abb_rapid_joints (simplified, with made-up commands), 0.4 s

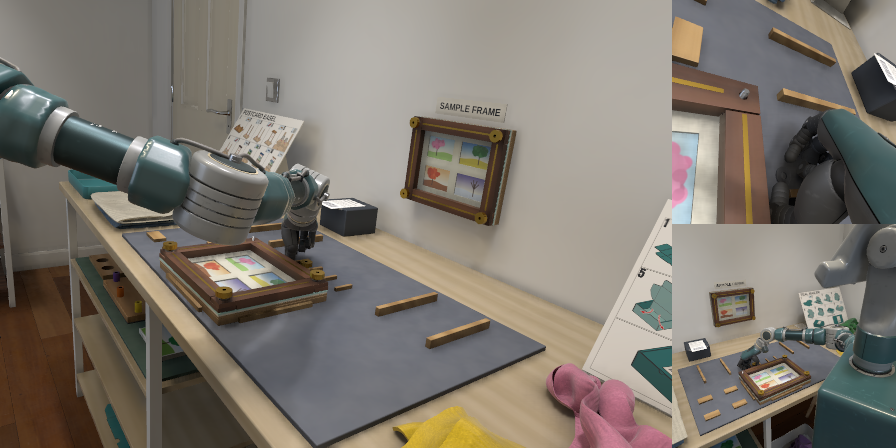R joints 57 57 -64 75 90 -49 -27, 627 -309 805, 1 1 -100, 82 57 1, 12, tips 17 28 106, 17 66 108, 6 44 74, -10 40 66, -22 39 60. Torso joints 642. Base. Camera -231 -837 1188, 86 43 -27, 47 -88 10
MoveAbsJ [57.3,57.0,-63.7,74.7,90.0,-49.0,-26.8], v10, fine, tool0;
g_MoveTo 11.6;
Set_thumb [16.9,28.1,106.4];
Set_index [17.4,65.8,107.5];
Set_middle [6.3,43.6,74.2];
Set_ring [-9.9,40.2,65.7];
Set_little [-21.7,39.1,59.7];
Set_torso [642.2];
Set_base [0.0,0.0,0.0];

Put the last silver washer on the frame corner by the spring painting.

MoveAbsJ [57.2,56.9,-63.7,74.6,90.0,-48.9,-26.9], v10, fine, tool0;
g_MoveTo 3.5;
Set_thumb [17.9,33.1,106.4];
Set_index [17.7,59.0,107.6];
Set_middle [5.9,43.7,74.3];
Set_ring [-9.5,40.2,65.8];
Set_little [-21.3,38.5,59.5];
Set_base [-0.1,-0.1,0.0];
